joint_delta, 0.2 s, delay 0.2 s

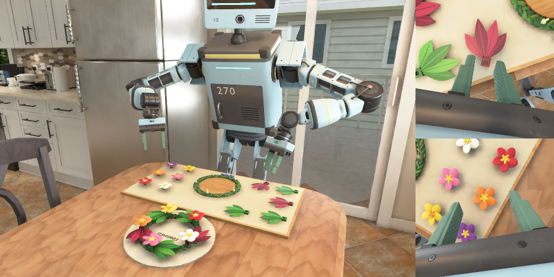R joints 71 59 -64 119 -120 62 17, 483 -221 872, 37 33 -87, 64 -77 -2, 66. L joints 65 71 -80 136 -145 56 45, 366 249 812, 40 -22 -89, -50 -86 -1, 28. Torso joints 445. Base. Camera 1418 502 1264, -85 -43 -29, -45 90 -1

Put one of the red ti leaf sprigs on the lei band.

R469490488464461471496500 B500500500
